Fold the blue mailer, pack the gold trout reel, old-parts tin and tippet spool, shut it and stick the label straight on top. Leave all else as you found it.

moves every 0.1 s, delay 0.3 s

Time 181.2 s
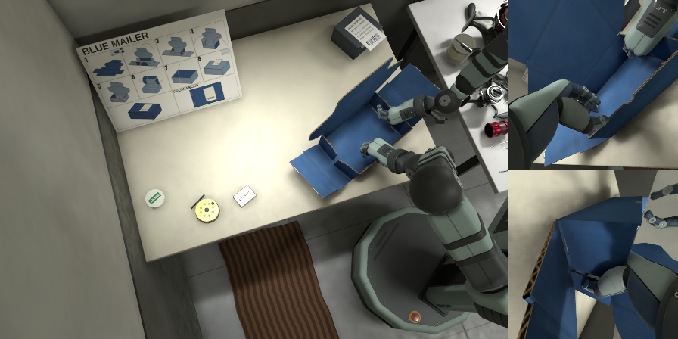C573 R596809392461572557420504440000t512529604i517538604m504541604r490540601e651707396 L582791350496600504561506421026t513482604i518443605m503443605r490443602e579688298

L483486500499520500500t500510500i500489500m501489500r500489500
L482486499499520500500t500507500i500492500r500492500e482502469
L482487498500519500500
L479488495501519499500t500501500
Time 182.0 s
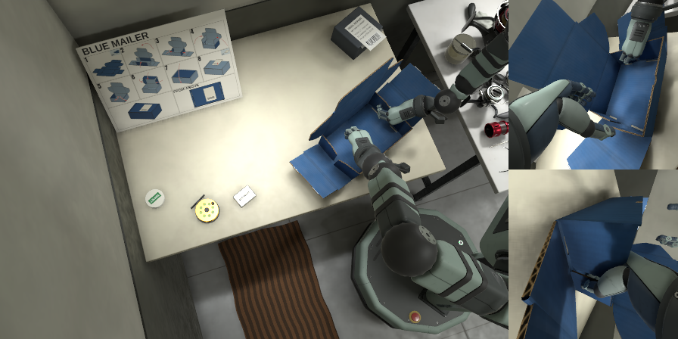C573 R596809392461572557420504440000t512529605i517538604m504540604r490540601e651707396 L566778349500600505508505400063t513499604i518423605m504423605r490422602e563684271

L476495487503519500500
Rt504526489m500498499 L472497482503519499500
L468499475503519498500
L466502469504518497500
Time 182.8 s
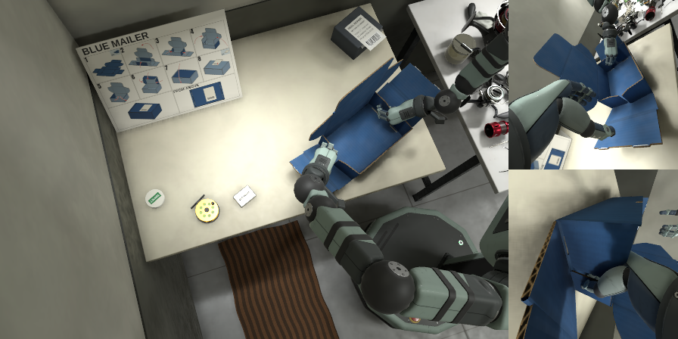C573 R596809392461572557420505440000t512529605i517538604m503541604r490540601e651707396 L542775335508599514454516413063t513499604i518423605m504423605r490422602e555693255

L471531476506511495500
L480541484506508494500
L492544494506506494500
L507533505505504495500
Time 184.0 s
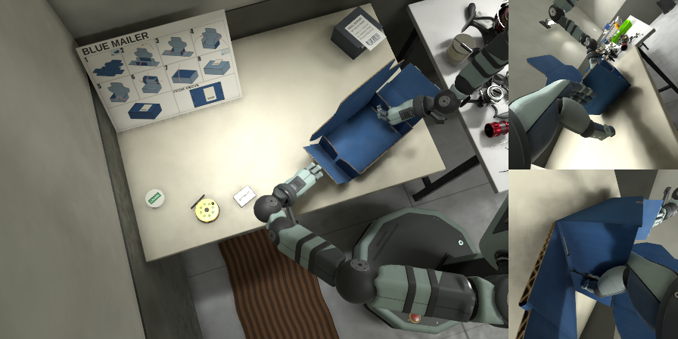C573 R596809392461572557420505440000t513529605i517538604m503540604r490540601e651707396 L537792331530592527433540438063t513499604i518423605m504423605r490422602e550727259

Rm500500499r500501501 L531492527m499499500e503490513
Rt502526489m500498498 L531500527e504497514
L530507526499500502500m500498500e504500517
L527516522498501502500m500498500e506505521
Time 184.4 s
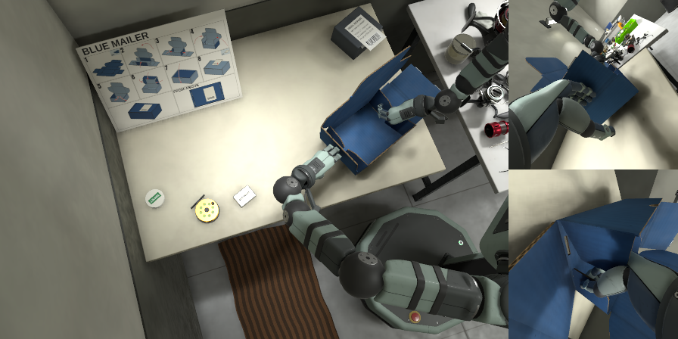C573 R597809392461572557420505440000t514528605i517539604m504539603r490537599e652707397 L549785342530592527434540437062t513499604i518423605m504424605r490422602e550718262

L522523518498501502500
L519530514498501502500i500494500m500495500
Rt502531485i499487493 L516534512496501503500i500492499m500493500
L511532509493501507500i500491499m500490500
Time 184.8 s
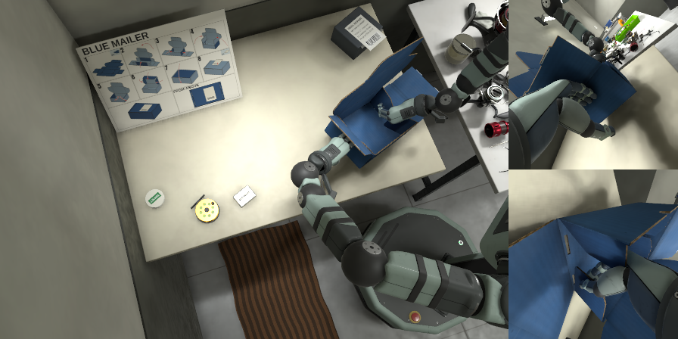C573 R596808392460571557421504439000t515527605i517538604m504537601r490539601e652708397 L559788351528592527433539437058t513499604i518428606m503427605r490422602e551717268

L508528507490501510500i499490499m500488500
L507517506492501508500i499491499m500486500r500499499
L507507506i499491499m499485500
Lm499484500
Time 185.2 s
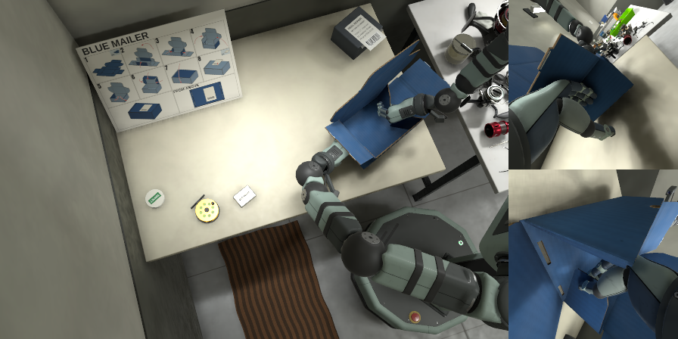C573 R596808394461571559420506441000t514525605i517538604m504537601r490539601e652707397 L561800352524594523432533435058t513499604i518426605m504430605r490423603e553722273

Lm499483499
L505500505i500493499m499483499r500500501
L503499503m498482498
L501498501m498482498
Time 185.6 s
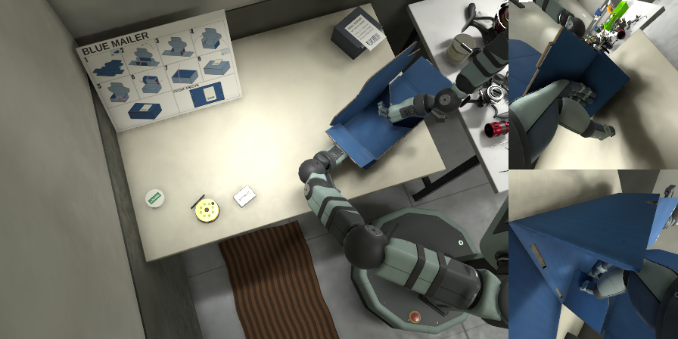C573 R597809394462571559419506441000t514525605i517539604m504537601r490539601e652707397 L562803352520596519430527434060t513499604i518423605m504428606r490422602e554722276

L498497499m498482498
L496496498m498483498
L494496496i500498500m498485498
L494497495i500504501m498488498
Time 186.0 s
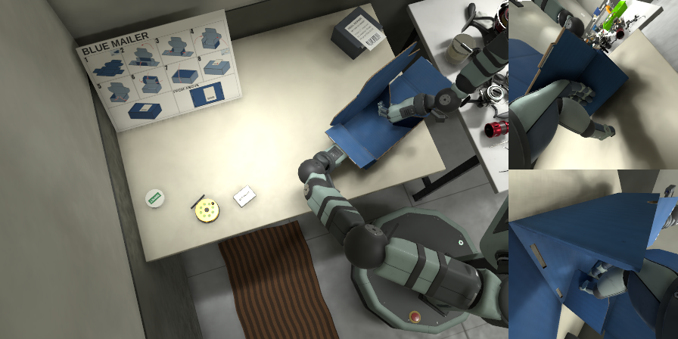C573 R597809394462571559419506441000t514525605i517539604m504537601r490539601e652707397 L561803352519597518430526434064t513499604i517420605m504424606r490422603e554721276

L494497495i500506501m498491498
L493497494m499495498
L492497494m500498499
R500504498499499500500t503529487i499484491 L493498494m500501500
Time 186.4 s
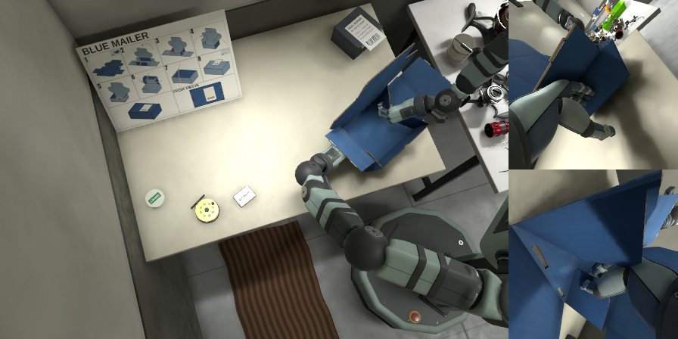C573 R597809393461571558420505441000t514527605i517540605m504537601r490539601e652707397 L559803350519597517430526434069t513499604i517419605m503414605r490422603e553720275

L496498496m500503500
Lm500504501
Lm500504500
Lm500503500
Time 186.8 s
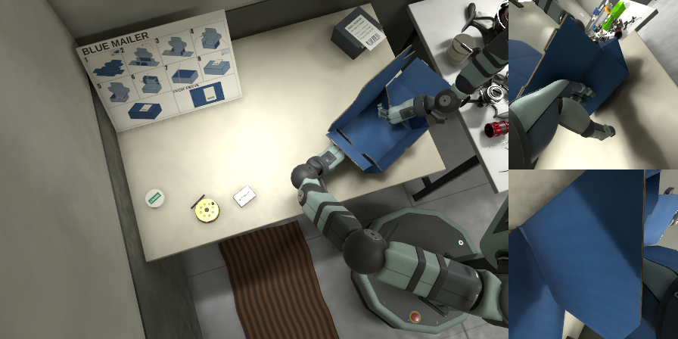C573 R597809393461572558420505440000t514528604i517541605m504538601r490539601e652707397 L556802347519597517429525434068t513499604i517422606m502414605r490422603e553720273

L499499499m501502500
L495501496m501501500
L492503492m500501500
Rt503527488i498482491m500498500 L490504490
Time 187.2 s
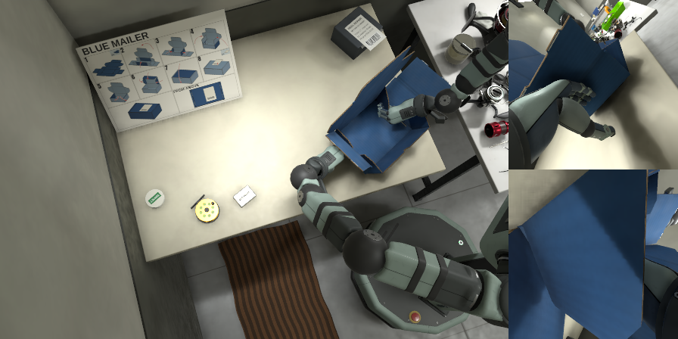C573 R597809393461572558420504440000t514529604i517541605m504538601r490539601e652707397 L555802347519597517429525434064t513499604i517422606m503421605r490422603e553720273

R500502498 L490504489
L488502487
Ri498481490m501496497 L485500485501501500500m500499500
L483498483
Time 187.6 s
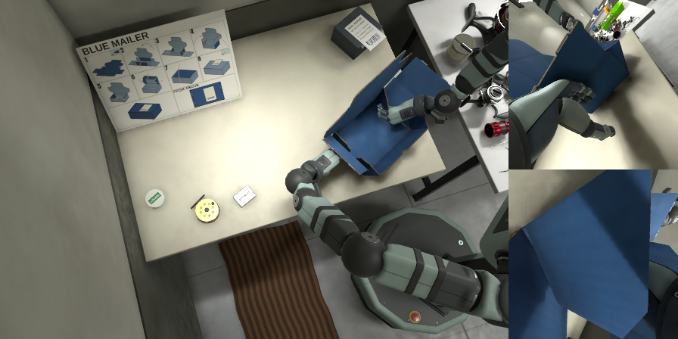C573 R597809392461572558420505440000t514530604i518542605m503539602r490539601e652708397 L552803344519597517429526434063t513499604i517422606m503423605r490422603e552721272

L481496481500500500500
L479495480
L479495480
R500501499 L480493481
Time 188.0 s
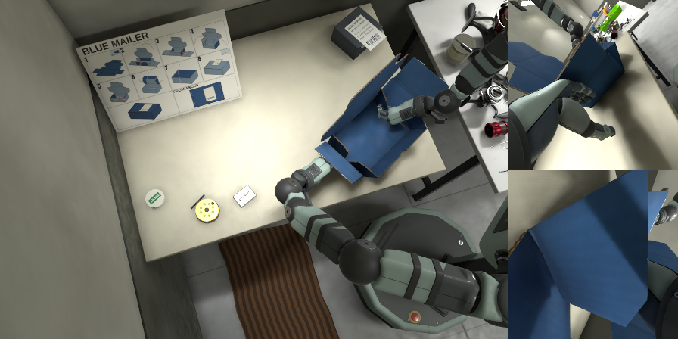C573 R597810392461572557420505440000t513530604i517541605m503539602r490539601e651708397 L545803338519596518429526435064t513499604i517422606m503423605r490422603e551723268

L482490483
L488480487
L493470491
L498462495
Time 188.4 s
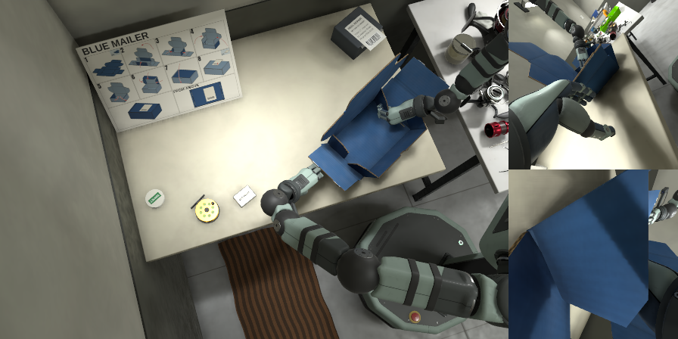C573 R596810392461572557420505440000t513530604i517541605m504539602r490539601e651708397 L535801330519597518429526434064t513499604i517422606m503422605r490422603e550724264

L501459497499500501500
L501457498
L501459498
Rt504525489m501495497 L501475498
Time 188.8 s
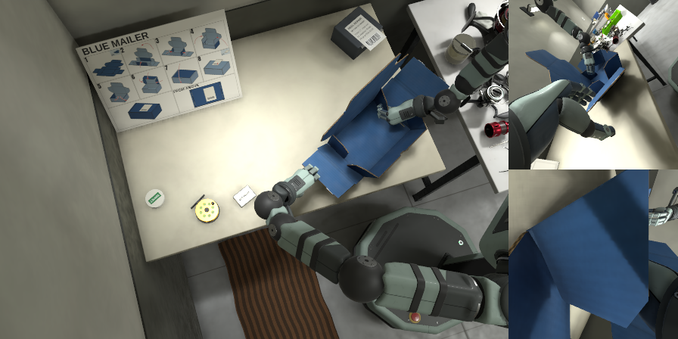C573 R596810392461572557420505440000t513530604i517541605m504539602r490539601e651708397 L532787327519597518429526434064t513499604i517422606m503422605r490422603e550717260

hold
hold
L501500500
hold
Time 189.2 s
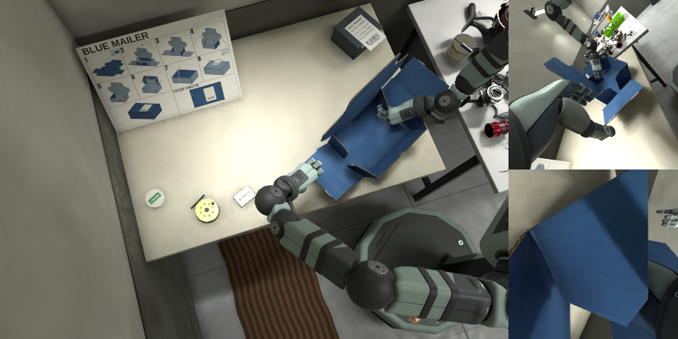C573 R597809392461572557420505440000t513530604i517541605m505539602r490539601e651708397 L532774326518597517429525434064t513499604i517422606m503422605r490422603e551706256

hold
L502499500
hold
hold
Rt505526488m498494496
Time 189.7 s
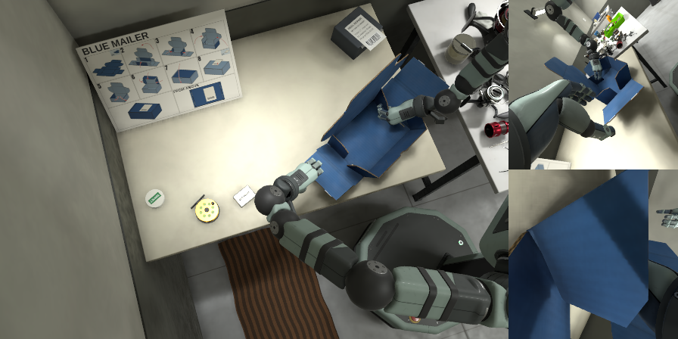C573 R596810392461572557420505440000t514529604i517541605m506539602r490539601e651708397 L532774326518597517429525434064t513499604i517422606m503422605r490422603e551706256

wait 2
R500500500495500495500 L516498504498492501500t500496500i500503500m500503500r500502500
R499500501490500490500 L530497509496485502500t500494500i500504500m500505500r500504500e507471488
R499500501488501487500 L536496510496482502500i500504500m500505500e508472485
R499500502488501487500 L536497510496482502500i500504500m500504500r500504500
R499500502489501487500 L534498511496481502500t500491500i500504500
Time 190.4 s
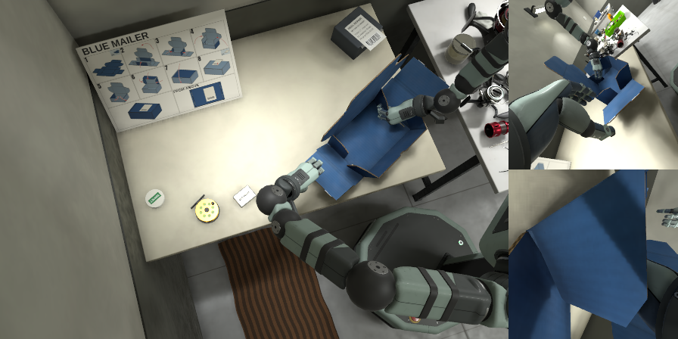C573 R596810392463574555420505440000t514529604i517541605m506538602r490539601e651706396 L534774327517597517432524431062t513498604i517423606m503423605r490423603e551703255

R500501502490501487500 L534498511496481502500t500499500i501500500r500500499
R503501503493502487500 L534498511496482502500t500501500i500501500r500501500
R507501504496503488500 L535499511497482503500
R508501505498502491500 L536503512497482502500
